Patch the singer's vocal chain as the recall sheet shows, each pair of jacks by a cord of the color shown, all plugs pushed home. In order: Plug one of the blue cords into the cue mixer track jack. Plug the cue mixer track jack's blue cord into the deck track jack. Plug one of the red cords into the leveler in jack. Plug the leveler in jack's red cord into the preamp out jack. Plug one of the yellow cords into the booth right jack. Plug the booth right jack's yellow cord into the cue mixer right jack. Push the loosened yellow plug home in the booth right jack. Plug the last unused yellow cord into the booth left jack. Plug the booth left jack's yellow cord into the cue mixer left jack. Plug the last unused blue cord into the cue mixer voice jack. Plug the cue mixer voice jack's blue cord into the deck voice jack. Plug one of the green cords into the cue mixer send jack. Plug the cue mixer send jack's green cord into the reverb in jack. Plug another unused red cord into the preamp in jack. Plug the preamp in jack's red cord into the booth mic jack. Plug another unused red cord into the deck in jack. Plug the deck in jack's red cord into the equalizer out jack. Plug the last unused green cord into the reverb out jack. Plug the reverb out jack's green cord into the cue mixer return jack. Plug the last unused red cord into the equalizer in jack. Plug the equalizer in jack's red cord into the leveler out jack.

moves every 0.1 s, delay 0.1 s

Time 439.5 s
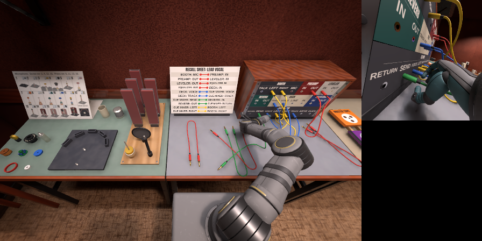C549 R625664392538570560588452501014t514521591i514558592m505537564e585598299 E500549

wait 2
Rm501500500
R498498498
R497494495
R494489490m500500498
R493484484500498500500
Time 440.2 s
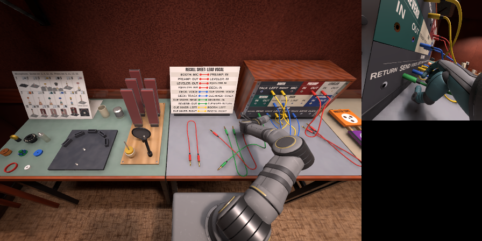C549 R624663392537571560588452501014t514521590i514558592m506537565e585598298 E500549

R492480474500493502500
R491477466500486503500m500500499
R490479459499479505500e515457448
R487484457499473506500
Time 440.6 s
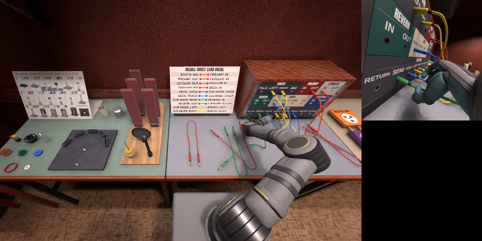C549 R622657385533571563588453507014t514521590i514558592m505537563e587588291 E500549

R482490459498470507500
R477495464498468507500
R474498469497468507500
R473500473496468507500
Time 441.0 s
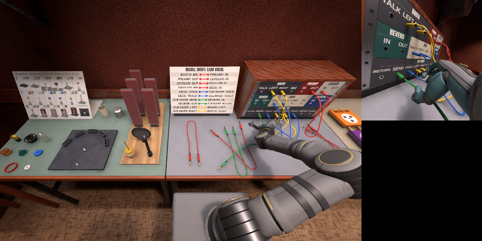C549 R616653372508573568585459534014t514521590i514558592m505537563e591577273 E500549

R472501476496468507500
R472502478496468507500
R473502480495468506500
R474501480495468505500
